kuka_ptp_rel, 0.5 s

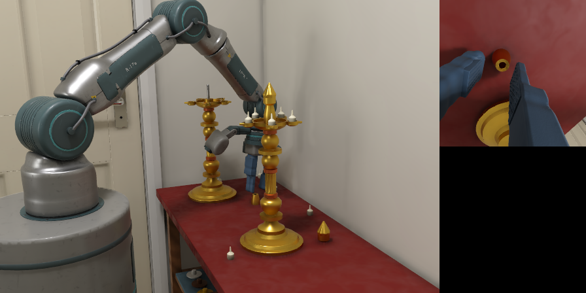R joints -22 54 82 2 52 -79, 593 235 52, -14 -2 -99, -98 -16 14, 35. Torso joints 127. Base. Camera -44 -1100 520, 36 90 -22, 92 -38 -3

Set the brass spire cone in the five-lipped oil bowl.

PTP_REL {A1 0.11, A2 2.67, A3 0.41, A4 0.09, A5 -3.07, A6 -0.27}
